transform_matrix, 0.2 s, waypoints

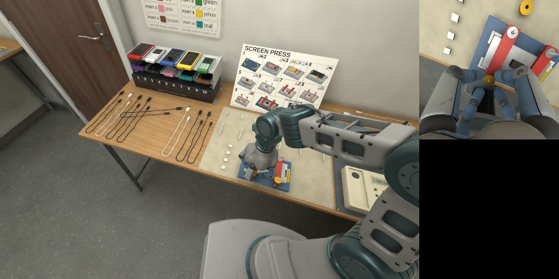R 352 51 72, 0 0 -100, -52 -85 0, 36, tips 0 -28 157, 28 0 158, 0 27 157, -28 0 158. Base. Camera 13 173 690, 59 8 -80, 13 -99 0
matrix: 0.854 -0.521 0.005 0.352 -0.521 -0.854 0.002 0.051 0.003 -0.004 -1.000 0.072; gripper: 0.036; thumb: 0.000 -0.028 0.157; index: 0.028 0.000 0.158; middle: 0.000 0.027 0.157; ring: -0.028 0.000 0.158
base: 0.000 0.000 0.000

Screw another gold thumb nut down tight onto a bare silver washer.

matrix: 0.854 -0.521 0.005 0.364 -0.521 -0.854 0.002 0.048 0.003 -0.004 -1.000 0.083; gripper: 0.044; thumb: 0.000 -0.032 0.157; index: 0.032 0.000 0.158; middle: 0.000 0.031 0.157; ring: -0.032 0.000 0.158
